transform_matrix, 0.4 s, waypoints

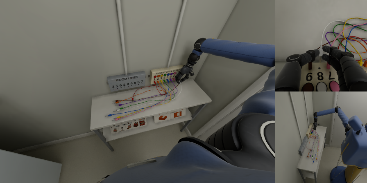R 658 -697 122, 5 12 -99, 12 98 13, 7, tips 0 -16 176, 15 13 178, -15 14 178. Base. Head -22 48. Camera 128 -40 797, 62 -25 -75, -37 -93 0
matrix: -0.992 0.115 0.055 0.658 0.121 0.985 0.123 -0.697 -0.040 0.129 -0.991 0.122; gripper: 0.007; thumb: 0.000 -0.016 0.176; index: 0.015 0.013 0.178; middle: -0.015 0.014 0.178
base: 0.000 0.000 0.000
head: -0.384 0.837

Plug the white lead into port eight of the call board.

matrix: -0.992 0.116 0.058 0.684 0.122 0.985 0.119 -0.701 -0.043 0.125 -0.991 0.123; gripper: 0.000; thumb: 0.000 0.003 0.167; index: 0.015 -0.001 0.171; middle: -0.015 -0.001 0.171
